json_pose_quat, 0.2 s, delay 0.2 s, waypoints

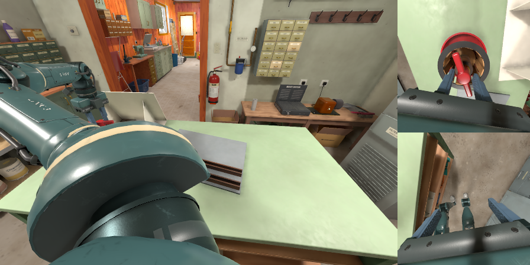R 379 -171 1079, 0 0 -100, 0 -100 0, 110. L -64 753 1061, 0 0 -100, 77 64 0, 42. Base. Head 63 35. Camera 70 78 1389, 37 72 -58, 89 -46 0
{"right": {"position": [0.379, -0.171, 1.079], "rotation": [0.000, -1.000, 0.000, 0.000], "gripper": 0.110}, "left": {"position": [-0.064, 0.753, 1.061], "rotation": [0.001, -0.425, -0.905, -0.001], "gripper": 0.042}, "base": [0.000, 0.000, 0.000], "head": [1.095, 0.618]}

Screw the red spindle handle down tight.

{"left": {"position": [-0.065, 0.753, 1.059], "rotation": [0.003, -0.429, -0.903, 0.000], "gripper": 0.014}, "head": [1.084, 0.617]}
